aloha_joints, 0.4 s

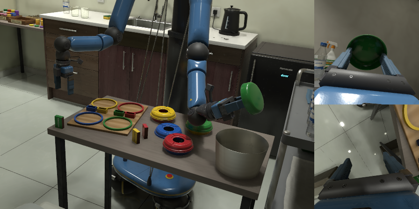R joints 0 17 79 0 -96 0, 539 -214 67, 0 0 -100, 0 100 0, 94. L joints 38 24 37 -136 -82 -48, 414 677 257, -7 83 56, 100 8 0, 84. Torso joints 729. Base. Camera 1424 1099 653, -72 -58 -38, -65 76 7
[0.670, 0.423, 0.653, -2.370, -1.427, -0.832, 0.89, -0.003, 0.291, 1.378, 0.000, -1.669, 0.003, 1.00, 0.729, 0.000, 0.000, 0.000]

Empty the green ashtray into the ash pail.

[0.653, 0.343, 0.852, -2.211, -1.257, -0.969, 0.96, -0.003, 0.291, 1.378, 0.000, -1.670, 0.003, 1.00, 0.729, 0.000, 0.000, 0.000]
